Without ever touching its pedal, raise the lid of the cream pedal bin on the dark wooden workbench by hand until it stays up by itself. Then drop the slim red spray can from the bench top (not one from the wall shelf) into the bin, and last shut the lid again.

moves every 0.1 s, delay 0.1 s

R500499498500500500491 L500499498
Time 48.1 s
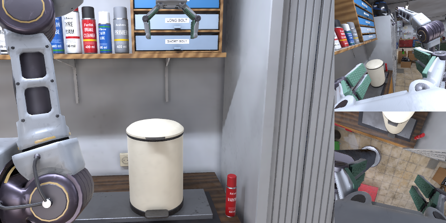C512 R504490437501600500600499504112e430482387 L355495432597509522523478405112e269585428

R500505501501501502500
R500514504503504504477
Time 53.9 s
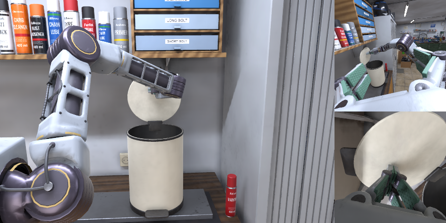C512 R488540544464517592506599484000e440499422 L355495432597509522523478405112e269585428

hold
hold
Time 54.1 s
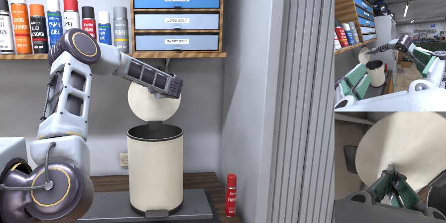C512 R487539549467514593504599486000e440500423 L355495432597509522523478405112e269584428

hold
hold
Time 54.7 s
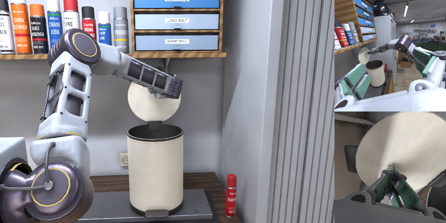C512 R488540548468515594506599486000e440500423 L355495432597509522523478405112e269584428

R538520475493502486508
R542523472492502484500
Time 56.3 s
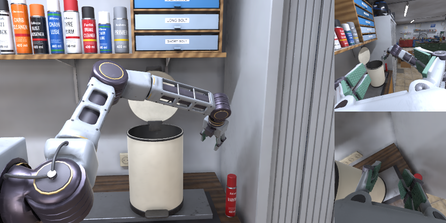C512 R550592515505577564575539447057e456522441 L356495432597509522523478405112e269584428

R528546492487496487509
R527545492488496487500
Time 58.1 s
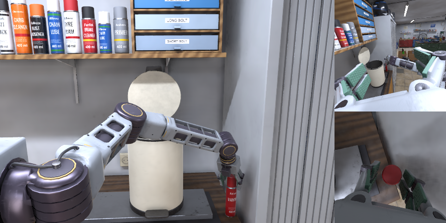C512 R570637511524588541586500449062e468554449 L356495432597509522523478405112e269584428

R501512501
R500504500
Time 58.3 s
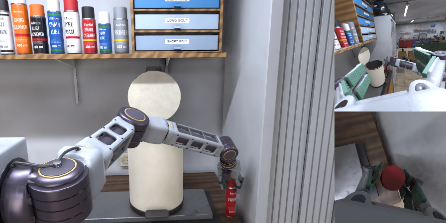C512 R571642512524588540586500449056e470557449 L356495432597509522523478405112e269584428

hold
hold
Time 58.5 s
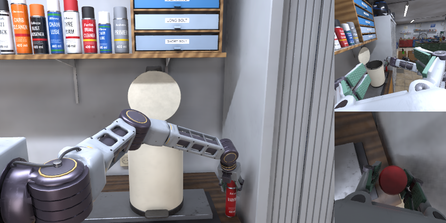C512 R571643512524588540586500449056e470558449 L356495432597509522523478405112e269584428

R498498499501500500472
hold
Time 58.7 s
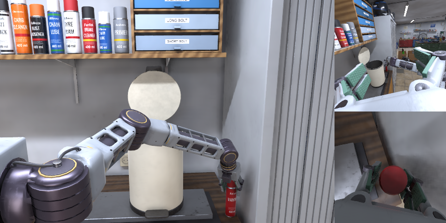C512 R571643513524588541586500449056e470558449 L356495431597509522523478405112e269584428

R499498498500500500500
hold
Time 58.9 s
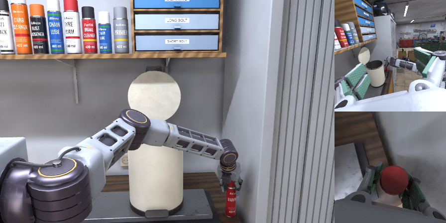C512 R571643513524588541586500449043e470558449 L356495432597509522523478405112e269584428

hold
hold
hold
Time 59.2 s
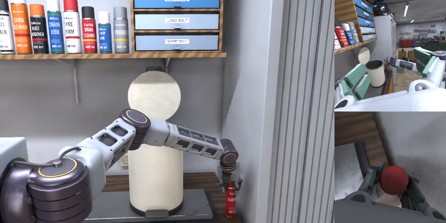C512 R571643513524588541586501449043e470558449 L356495432597509522523478405112e269584428

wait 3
R498497498
hold
hold
R499497498
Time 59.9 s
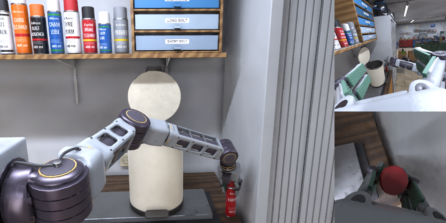C512 R571643512524588541586500449043e470558449 L356495432597509522523478405112e269584428

hold
R499495498
R497486498
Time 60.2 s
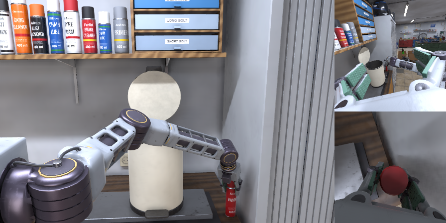C512 R571643512524588541586500449043e470558449 L356495432597509522523478405112e269584428

R495474499
R493460498
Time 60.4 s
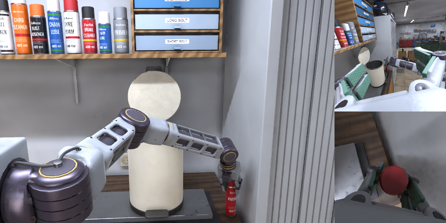C512 R571641512524588541586500449043e470557449 L356495432597509522523478405112e269584428

R491449497500499500500e488474498
R488444496500497499500e488471498
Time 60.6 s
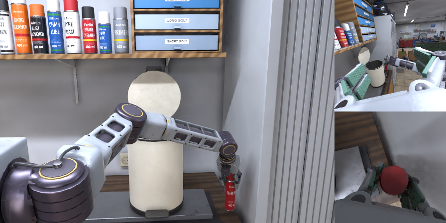C512 R570633512524588541586500449043e467553449 L356495432597509522523478405112e269584428

R485444495500494500500
R481445494500491500500
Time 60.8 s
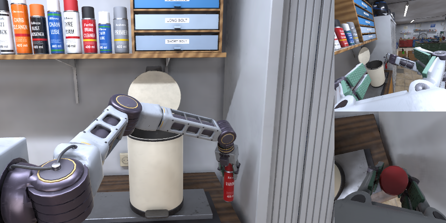C512 R568624512524588541587500451043e464546448 L356495432597509522523478405112e269585428

R479446492500489500500
R476447492501488500500
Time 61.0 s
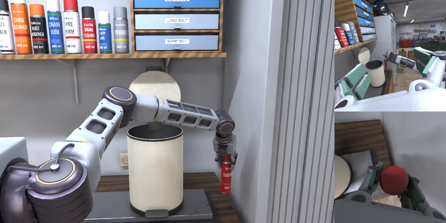C512 R563611511520588543591500458043e461539447 L356495432597509522523478405112e269584428

R475447491501487500500
R474447491501486500500
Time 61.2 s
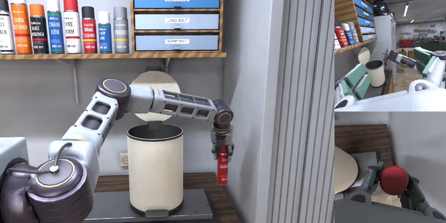C512 R558600509516588545594500465043e457533446 L356495432597509522523478405112e269584428

R475447491501486500500
R475447491500486500500
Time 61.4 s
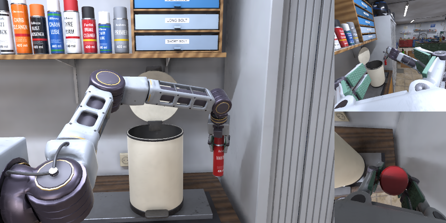C512 R553590508512587547597500475043e454527443 L356495432597509522523478405112e269584428

R475448492500486500500
R475448491501486500500e492476485
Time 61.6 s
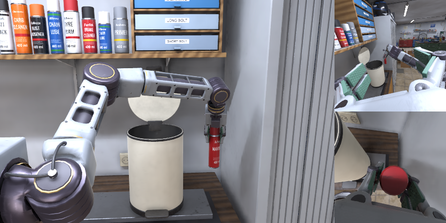C512 R549582506509587548598500482043e451521441 L356495432597509522523478405112e269584428

R475448491501486500500e493476484
R476447491501486500500
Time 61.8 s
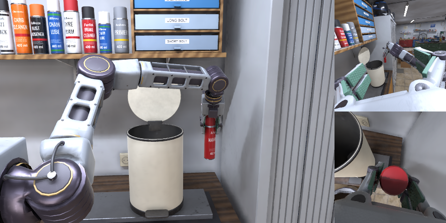C512 R543570504503587549600500494043e448516437 L356495432597509522523478405112e269584428

R475447491501486500500
R476449491501487500500
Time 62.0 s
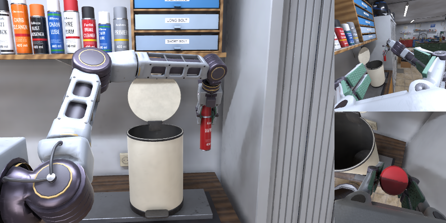C512 R540562503499587549600500501043e447511434 L356495432597509522523478405112e269584428

R478453492501488500500
R483462494501491500500
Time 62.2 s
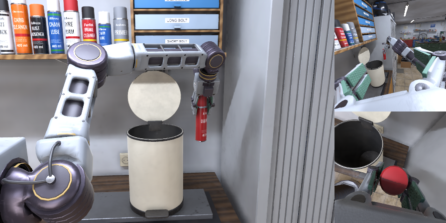C512 R534550501494587549599500512043e445508431 L356495431597509522523478405112e269584428

R487474496501493500500
R493486497
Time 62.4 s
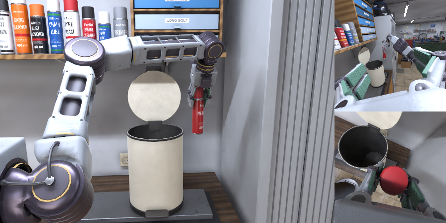C512 R530543500491587549598500518043e445505429 L355495431597509522523478405112e269585428

hold
hold
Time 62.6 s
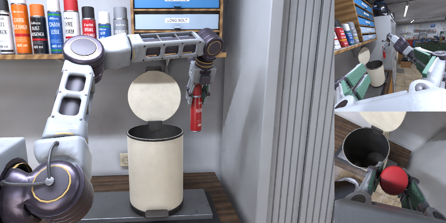C512 R529541500490587549598500520043e445504428 L355495432597509522523478405112e269585428

hold
R489496503500498500500
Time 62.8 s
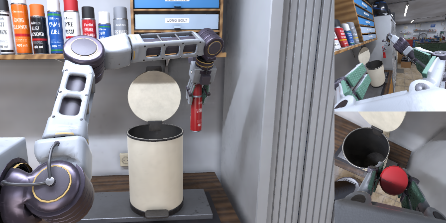C512 R529541500490587549598500520043e445504428 L356495432597509522523478405112e269585428

R478496509499496499500
R465496517499493499500
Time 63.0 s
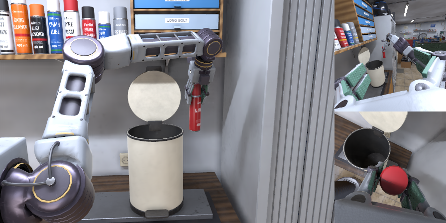C512 R527541502489587549598500522043e444504428 L356495432597509522523478405112e269585428

R456496522498491499500e485504502
R450496525498490499500
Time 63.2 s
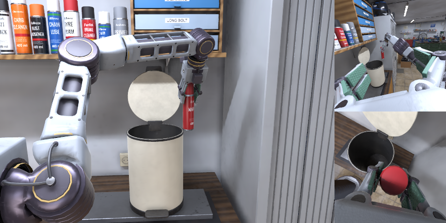C512 R519541506487587547596500527043e441505428 L356495431597509522523478405112e269584428

R450498526498490499500
R453507526498491500500
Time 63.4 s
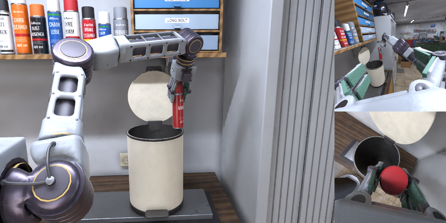C512 R509541512485588544594499534043e437506428 L355495432597509522523478405112e269584428

R458517526498492500500
R468530524499495500500
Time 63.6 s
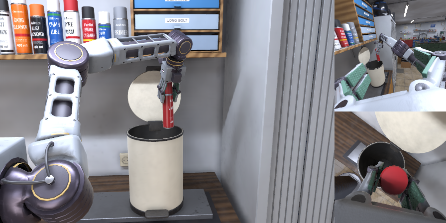C512 R499543518482589542592500540043e433508429 L355495432597509522523478405112e269584428

R477540521499498499500
R483547519498499499500
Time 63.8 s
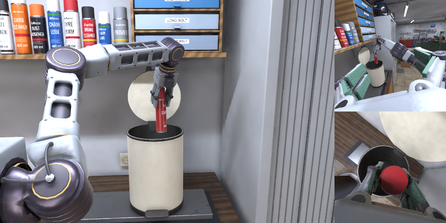C512 R493551523481590540590500543043e430511431 L355495432597509522523478405112e269584428

R486548517e496521513
R487549516498500499500e497521513
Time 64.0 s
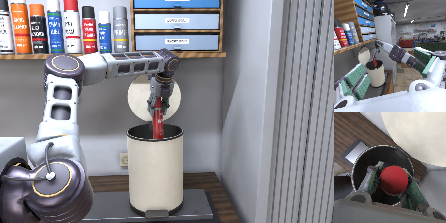C512 R489561528481590539590500544043e428515434 L355495432597509522523478405112e269584428

R488548515e497523513
R490547513499500499500e499523513
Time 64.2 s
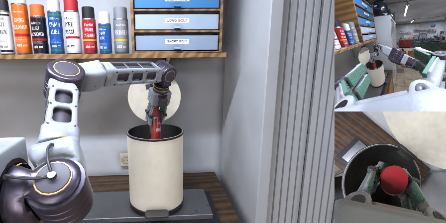C512 R488570531482591538590500544043e426519436 L355495432597509522523478405112e269584428

R493545509499500499500
R495543506498500499500
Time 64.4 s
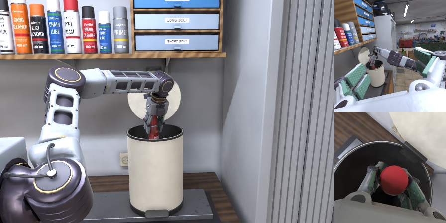C512 R485583535482591537590500544043e426524439 L355495432597509522523478405112e269584428

R496542504
R498542503499500499500
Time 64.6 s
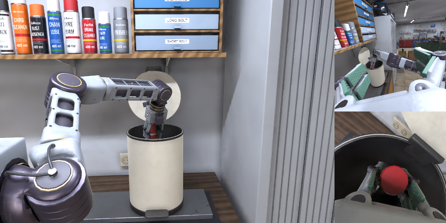C512 R484592536483592535590500544043e425528440 L355495432597509522523478405112e269584428

R498541503499501499523
R498534502
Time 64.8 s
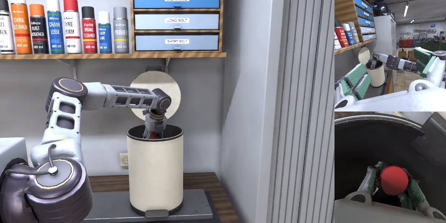C512 R483602537483592535590500544043e425532442 L355495432597509522523478405112e269584428

R499524500499500500500
R500512499
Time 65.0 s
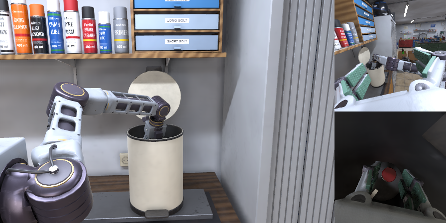C512 R483609538484593534590500543064e425536444 L355495432597509522523478405112e269584428

hold
hold
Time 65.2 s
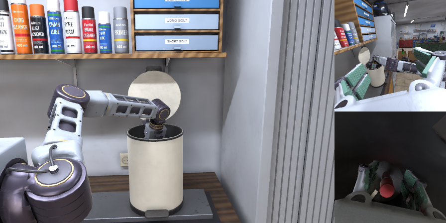C512 R483611538484593533590500544066e425537444 L355495432597509522523478405112e269584428

hold
hold
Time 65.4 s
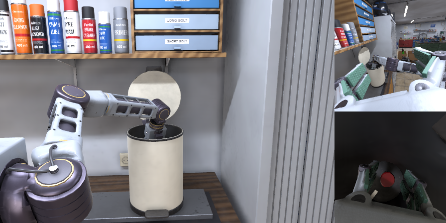C512 R483611538484593534590500544066e425537444 L355495431597509522523478405112e269584428

hold
hold
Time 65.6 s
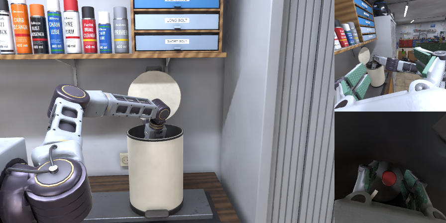C512 R483611538484593534590500544066e425537444 L355495431597509522523478405112e269584428

hold
R501500499
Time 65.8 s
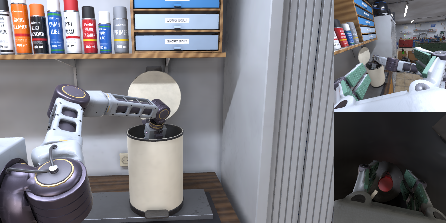C512 R483611538484593533590500544066e425537444 L355495432597509522523478405112e269584428

hold
hold
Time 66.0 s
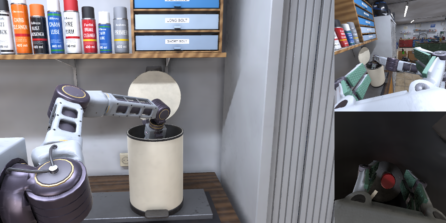C512 R483611538484593533590500544066e425537444 L355495432597509522523478405112e269584428

R501498499
hold
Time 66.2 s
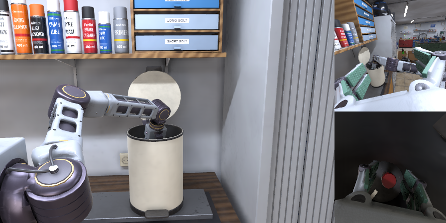C512 R483611539484593533590500544066e426538445 L355495432597509522523478405112e269584428

hold
R501492496501499500500
